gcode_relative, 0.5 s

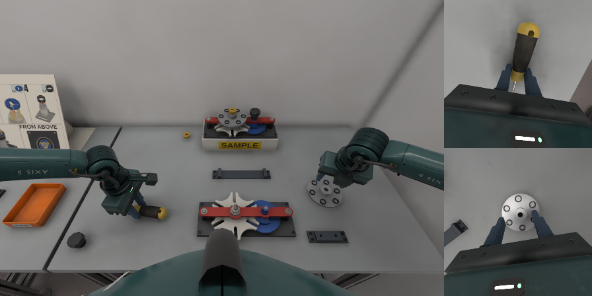R 458 -322 71, 27 -12 -96, -38 -92 1, 56. L 392 243 19, -1 -10 -100, -99 15 -1, 27. Base. Head 0 46. Camera 109 0 565, 70 0 -72, 0 -100 0

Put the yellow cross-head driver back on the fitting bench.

T1 G91 G1 X0.2 Y-4.4 Z-18.9 A0.0 B0.0 C-0.5 S55.7
T2 G91 G1 X0.0 Y0.0 Z0.0 A0.0 B0.0 C0.0 S0.0
